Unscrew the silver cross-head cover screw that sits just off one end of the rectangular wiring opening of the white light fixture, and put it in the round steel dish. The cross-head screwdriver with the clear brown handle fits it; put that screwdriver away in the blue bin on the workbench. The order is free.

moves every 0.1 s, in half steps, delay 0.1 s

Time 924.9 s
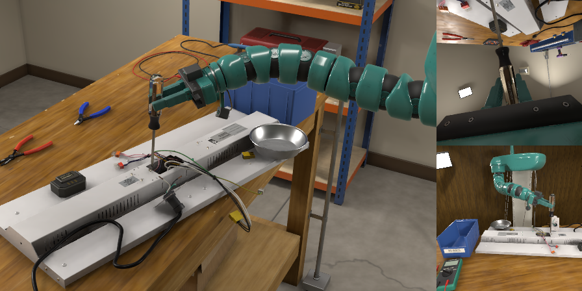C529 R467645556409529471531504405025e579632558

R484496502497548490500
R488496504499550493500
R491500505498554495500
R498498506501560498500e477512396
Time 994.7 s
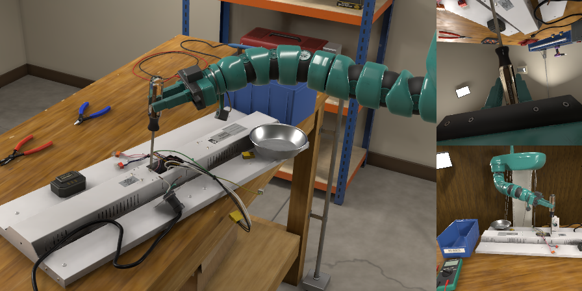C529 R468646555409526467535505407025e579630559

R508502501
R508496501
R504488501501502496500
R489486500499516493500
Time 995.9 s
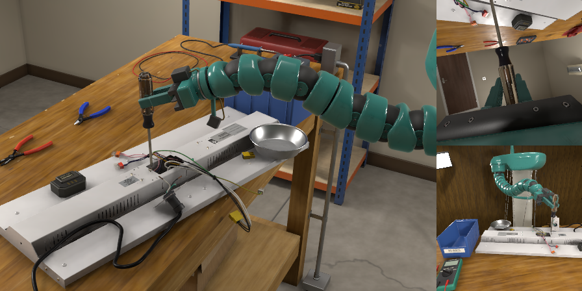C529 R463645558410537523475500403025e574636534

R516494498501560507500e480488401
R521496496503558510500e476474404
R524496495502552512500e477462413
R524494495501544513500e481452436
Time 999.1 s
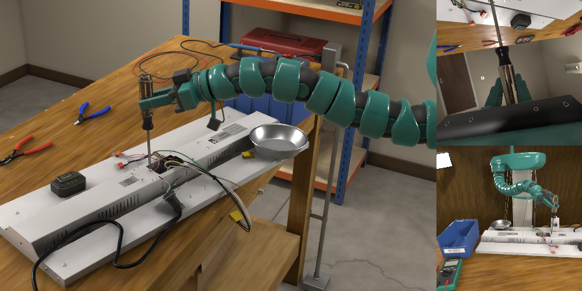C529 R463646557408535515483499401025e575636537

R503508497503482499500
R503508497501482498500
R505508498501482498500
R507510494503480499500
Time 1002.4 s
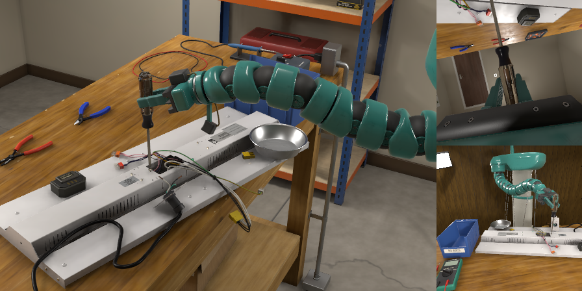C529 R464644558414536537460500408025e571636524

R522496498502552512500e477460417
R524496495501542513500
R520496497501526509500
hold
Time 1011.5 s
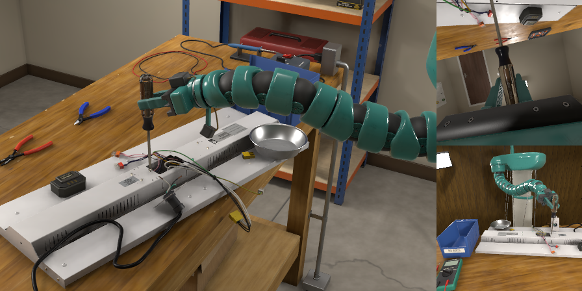C529 R463646557413535535463500407025e572637524

R500510500501480496500
R501510498501482498500
R501510498501482498500
R501510498501482498500
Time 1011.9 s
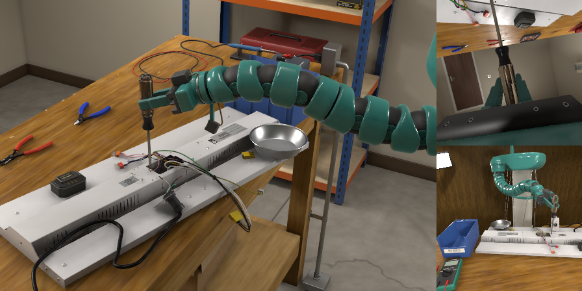C529 R463646557409536523475500403025e574637532

R501510498501482498500
R503510499501482498500
R503510497501482498500e507490537
R503510497501482496500e505486535
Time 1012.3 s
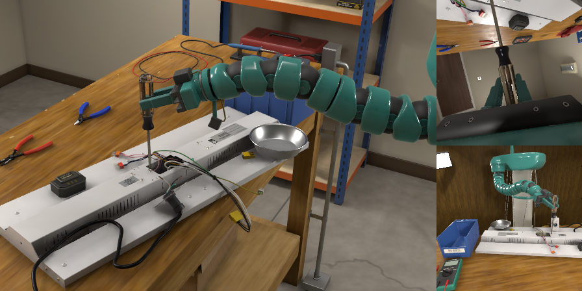C529 R463645557407535511488499401025e576636539

R501510496503482497500e507478535
R503510497503482499500
R506510496503482499500
R508510497503480499500
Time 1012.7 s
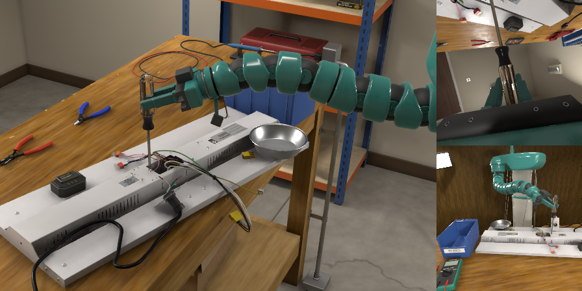C529 R464645557406533500500499400025e578632546

R508510497503480499500
R508510497503480499500
R509510493504478500500
R511510494504476501500
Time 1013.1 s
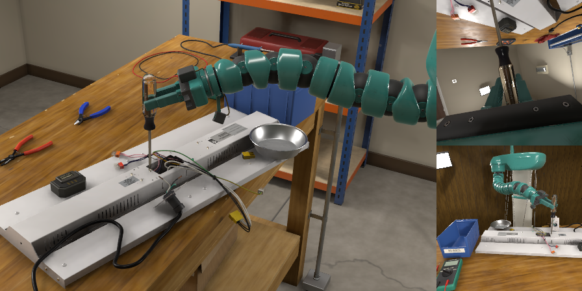C529 R465645556406531486514500401025e579632552

R513510494506476502500
R514512493506476502500
R511512494506478502500
R509510495504484500500
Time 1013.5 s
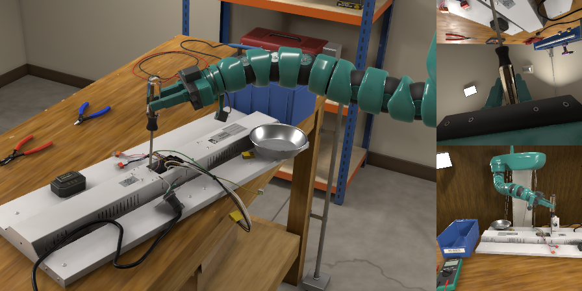C529 R467645555408526471531503405025e579633557

hold
R503510497503498497500
hold
hold
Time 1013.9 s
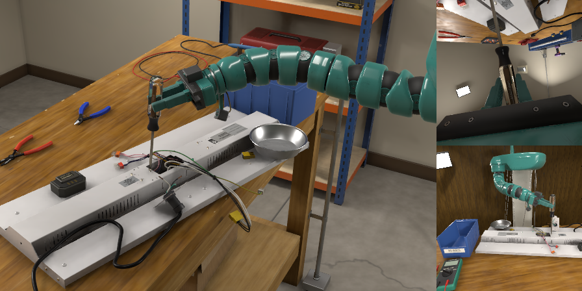C529 R468645555409526467535505407025e579630559

R506506500
R508504501
R507496503
R502490501501502496500
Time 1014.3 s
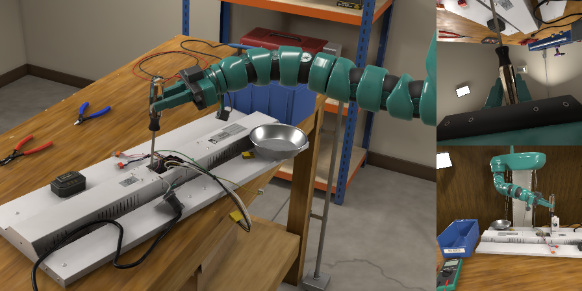C529 R468645555409526467535505407025e580632559

R489488500499516493500
R481494499496532490500
R479496498496542490500
R484498502497546490500
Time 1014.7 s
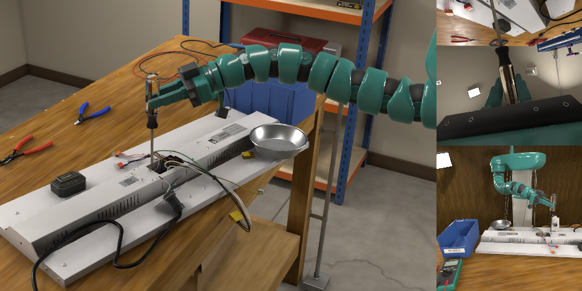C529 R466644556407532480521502402025e579632555

R487496506499548493500
R493500508498554495500
R496498505501558498500e477514396
R501498503502562501500e477502396
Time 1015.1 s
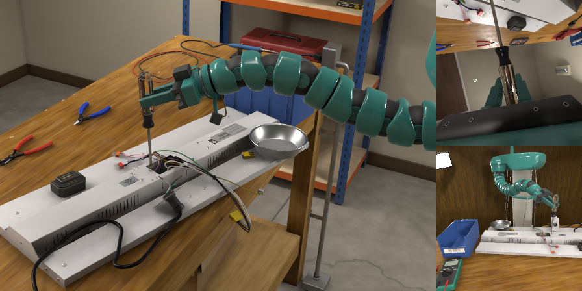C529 R463644557408537513486500401025e575636539

R511496500502562505500
R518496499501560509500e480492401
R522496498503558510500e476474404
R522496498502552512500e479458418
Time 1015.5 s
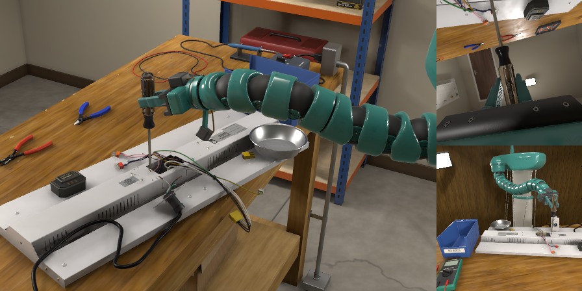C529 R465644558420533551446499416025e570636518

R524496495502544512500
R519498497501526509500
hold
hold
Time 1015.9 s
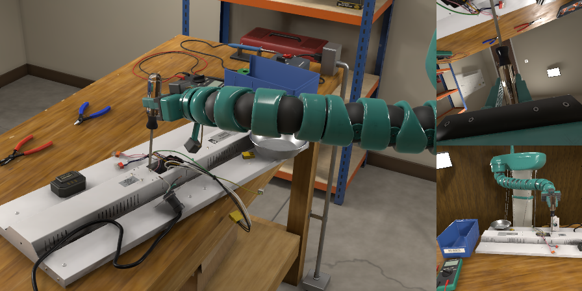C529 R468644557433528569427495432025e566628505

R503496499
hold
R503498497
R503502497
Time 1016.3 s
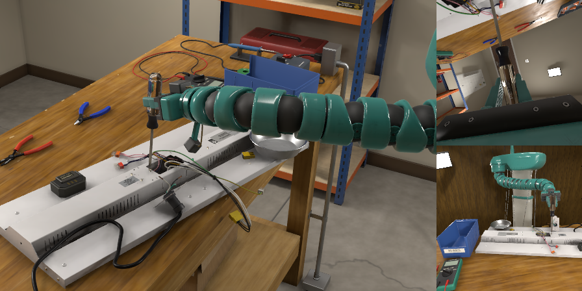C529 R468644557433528569427495432025e566627505

R503506497502500501500
R503510499
R503512499500498500500
R500510500499492497500
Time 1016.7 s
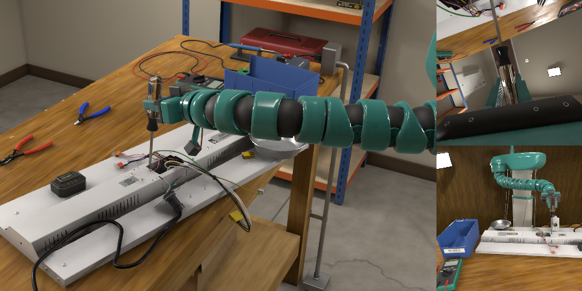C529 R468645557433527569427496431025e566628505

R494510500500486494500
R491510501499478491500
R490510503499474491500
R490510504499474491500
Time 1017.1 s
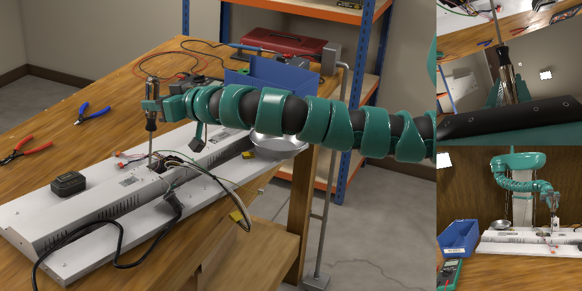C529 R466645557426530560436498423025e568633508

R490510504501474492500
R492510503501472492500
R495510502500474494500
R497510503500476496500
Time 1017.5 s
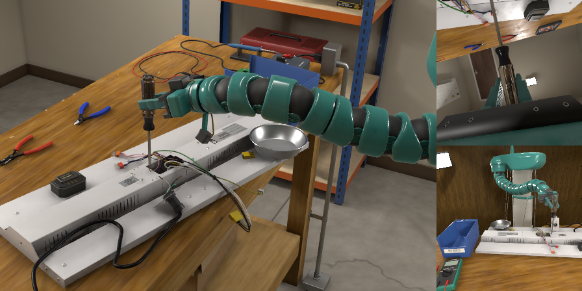C529 R464645557417534545452499412025e570637518

R497510501501478496500
R497510501501478496500e510506539
R497510501501480496500e507502535
R499510502501480496500e509502536
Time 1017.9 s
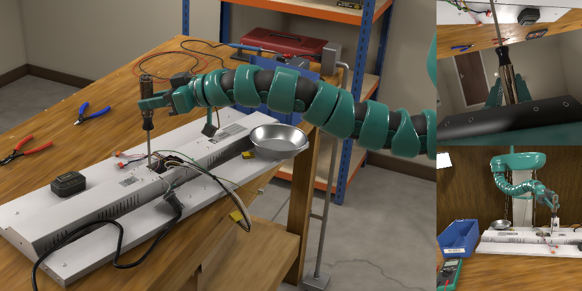C529 R463645557412535531466499406025e573638526

R500510500501482496500
R501510498501482496500
R503510499501482498500
R503510499501482498500
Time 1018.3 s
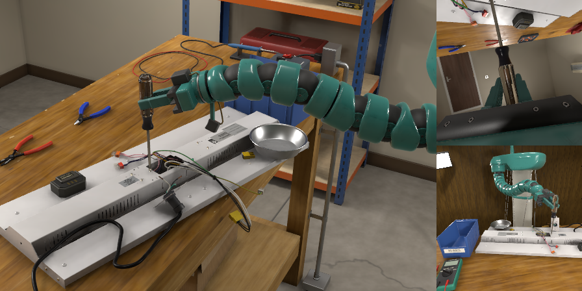C529 R463645557409535520478499402025e574637533

R503510499503482499500
R503508497503482499500
R503508497501482498500
R503508497503482497500
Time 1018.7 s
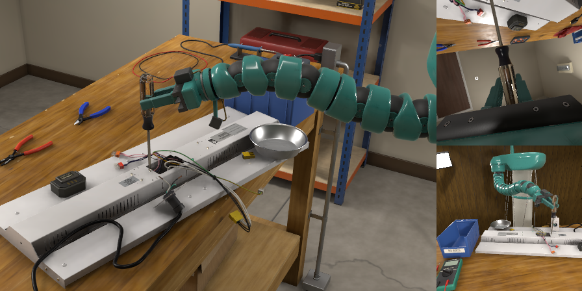C529 R463645557406534508491499400025e577636541

R506510496503480497500
R506510496503480499500
R508510497501482498500
R508510497503482499500
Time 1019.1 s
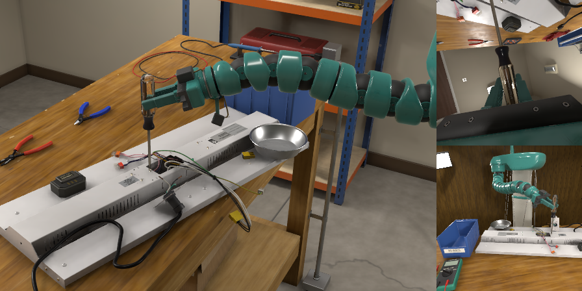C529 R464645557405532496504500400025e579631549

R507510494503480499500
R509510493504478501500
R512510492506476502500
R512510492506474502500
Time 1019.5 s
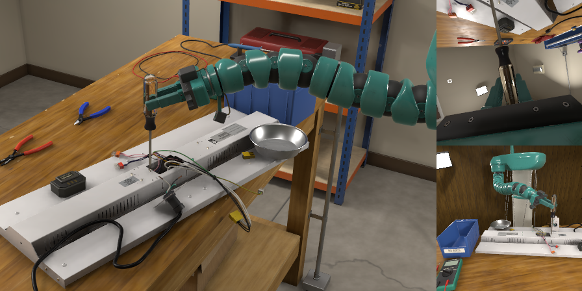C529 R465645556406529483518501402025e579633553

R511510494506474502500
R511510494506478502500
R509510495504486501500
R506508496
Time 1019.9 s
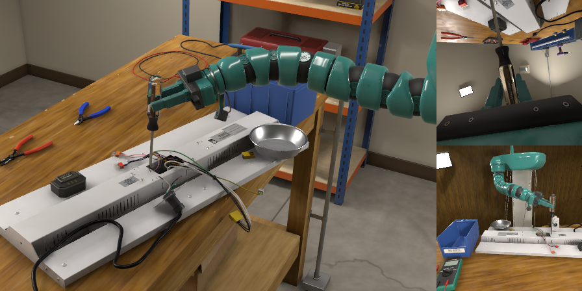C529 R467645555409526468534504406025e579631558

hold
hold
hold
R506506500
R508504501
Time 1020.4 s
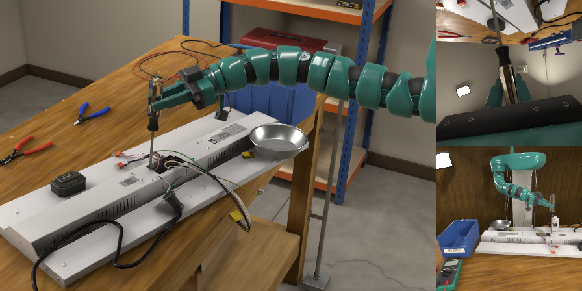C529 R468645555409525467535505406025e579631559

R508496501
R502490501501502496500
R490488503499516491500
R480492501496532490500
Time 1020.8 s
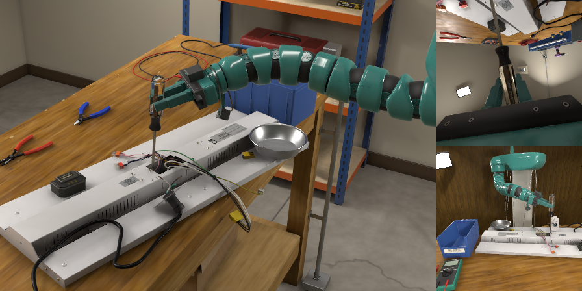C529 R468645555409527468535505406025e580632559

R479494498497542490500
R485498500497546492500
R488498504497548492500
R491500505498552495500e481514415
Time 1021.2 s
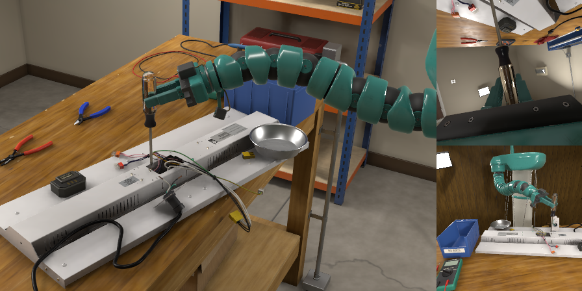C529 R464644556406534492509501400025e577635548

R496500505501558498500e478510405
R504498501502562501500
R509496499502562505500e475498395
R517496500503560508500e478490400
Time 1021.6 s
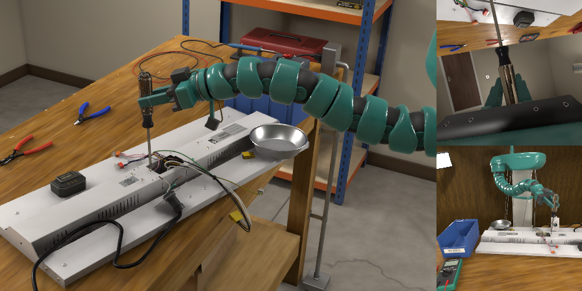C529 R463644557411536528470500404025e573637528

R522498500503556510500e476476404
R525498497502552512500e475464412
R524496495501544513500e479454435
R519498495501528509500
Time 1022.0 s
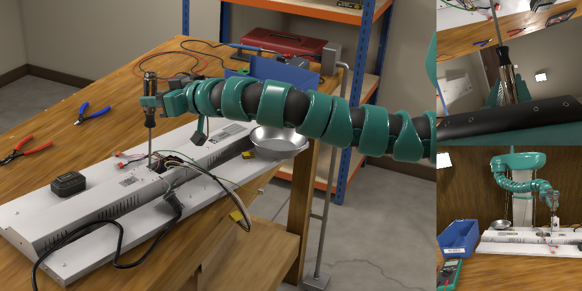C529 R466644558427530561436498423025e568632510

hold
hold
hold
hold
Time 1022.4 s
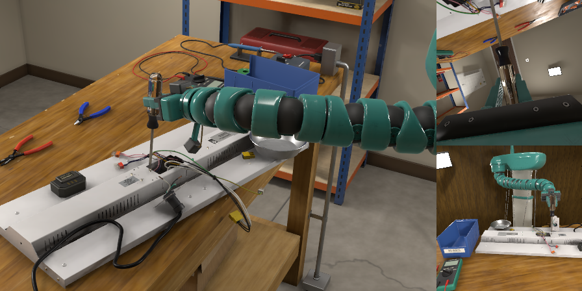C529 R468644557434527570427495432025e566628505

R501502498
R501504498
R503510499
R503512499500498500500
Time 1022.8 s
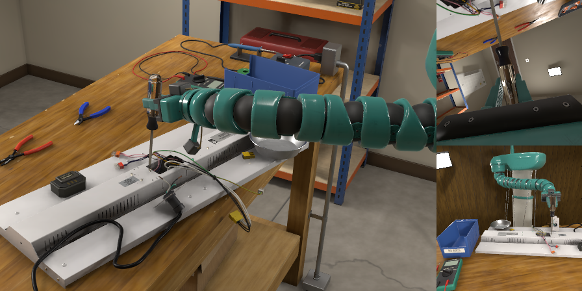C529 R468645557433527570427495432025e566627505

R501510498501494498500
R496510499500488496500
R493510501499480493500
R490510503499476491500e511526526
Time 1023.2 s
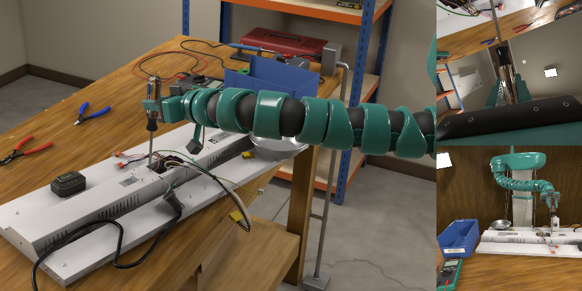C529 R467645557430528565431496428025e567631506

R490510503499474491500e511522532
R491508501501474492500
R491508501501472492500
R493510501501472492500
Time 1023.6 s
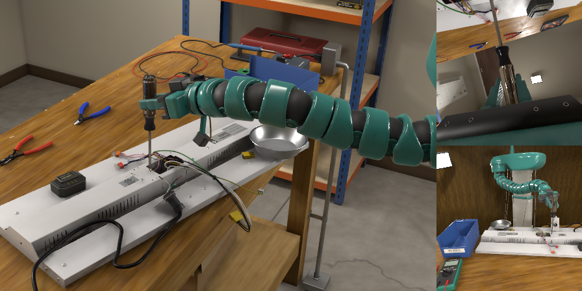C529 R465645557420532551446499416025e569636513

R495508502502474494500
R497508503501476496500
R497508501501478496500
R498510499501480496500
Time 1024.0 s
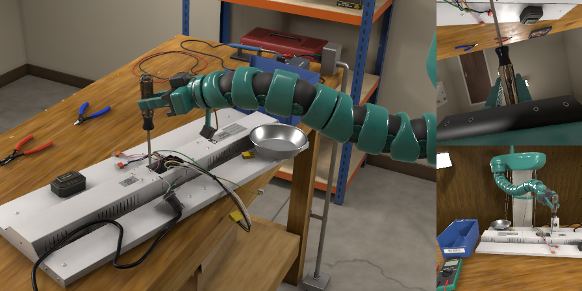C529 R463645557413535536462500408025e572638523

R500510500501480498500
R500510500501482498500
R500510500501482498500
R501510498501482496500
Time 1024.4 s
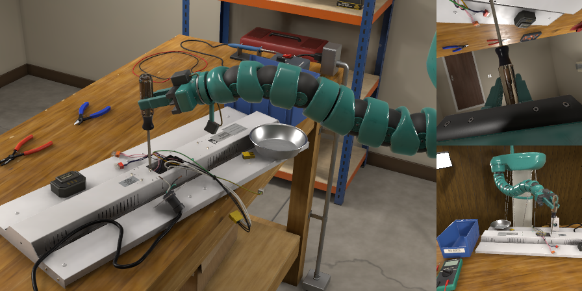C529 R463645557409535524474499403025e574638531

R501510498501482498500
R503508499503482499500
R503508497503482499500
R503508497503482499500
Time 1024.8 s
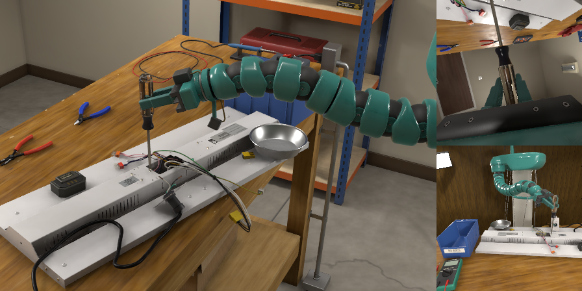C529 R463645557407534512487499401025e576636538

R503508497501482498500
R505510498503482499500
R506510496503480499500
R506510496503480499500
